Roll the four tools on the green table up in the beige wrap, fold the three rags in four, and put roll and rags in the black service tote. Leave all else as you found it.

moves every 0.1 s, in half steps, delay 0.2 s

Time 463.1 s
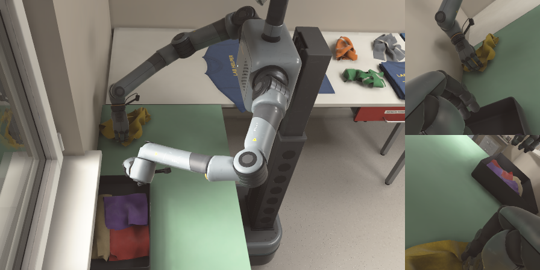C546 R439833564500600499519499402000t515537624i523547624m506549625r487547621e500741621 L465798483496600508542509409033t517478624i526429624m506428624r485428621e554720436

R502476501
R502482501
R500488500
hold
hold
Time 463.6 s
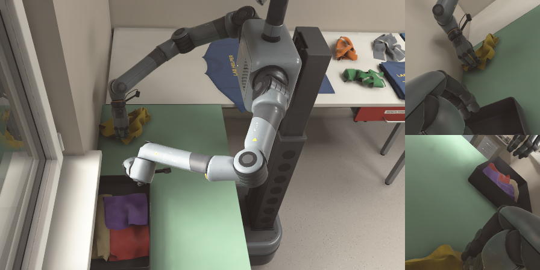C546 R439827564500600499518499402000t515538624i523547624m506549625r487547621e500739626 L465798483496600508542509409033t517478624i526429624m506428624r485428621e554719436

hold
R503484500
R504466501501504498500
R506450502501508498500
R507440504500508500500e498464550
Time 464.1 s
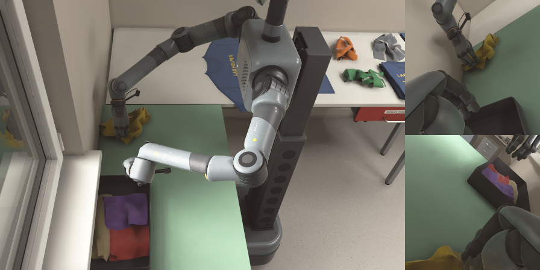C546 R440825563500600499518499402000t515538624i523547624m506549625r487547621e500738628 L465798483496600508542509409033t517478624i526429624m506428624r485428621e554719436

R507434504502508501500
R509434505501510498500
R509434502498514499500
R507434504496516499500
R509434505493518499500
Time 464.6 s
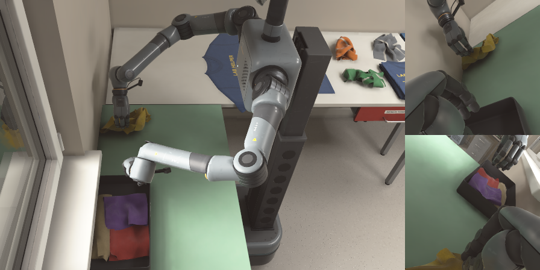C546 R441809564500600500511500401000t515538624i523547624m506549625r487547621e499729640 L465798483496600508541509409033t517478624i526429624m506428624r485428621e553720436

R509434505492520501500e511464543
R510434503492520501500e514460543
R510434503493520499500
R509436505493520499500
R507434504492520501500
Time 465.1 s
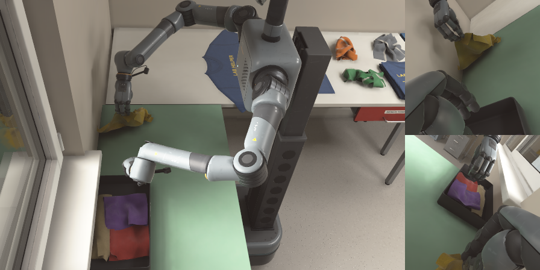C546 R443791565499600494493494400000t516538624i523547624m506549625r487547621e503720653 L465798483496600508541509409033t517478624i526429624m506428624r485428621e553720436

R507438504490520502500
R506442502490522502500
R506446502489526504500
R504448501486528507500
R506450499486528507500
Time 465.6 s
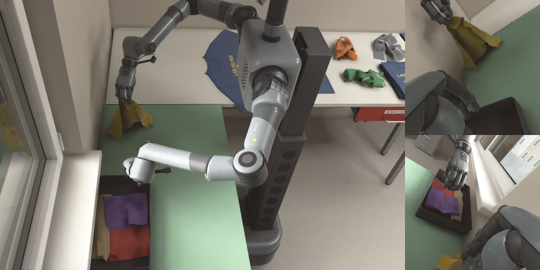C546 R445774566495599486474486404000t516538624i523547624m506549625r487547621e508711662 L465798483496600508541509409033t517478624i526429624m506428624r485428621e553720436

R506450499486526507500
R506450499486526507500
R504450498486528507500
R504450498486528507500
R503450500485528509500
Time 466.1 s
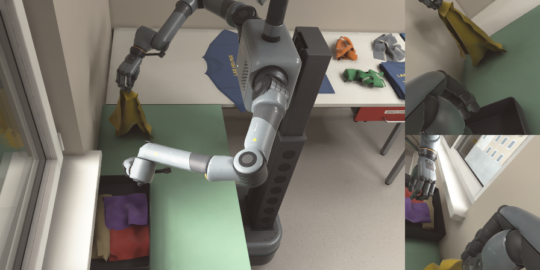C546 R446761565485596478455473415000t516538624i523547624m506549625r487547621e515708670 L465798483496600508541509409033t517478624i526429624m506428624r485428621e554720436

R504450498485528509500e518524510
R504450498486526507500
R503450497490526510500
R501454498491528511500
R498454499493528512500
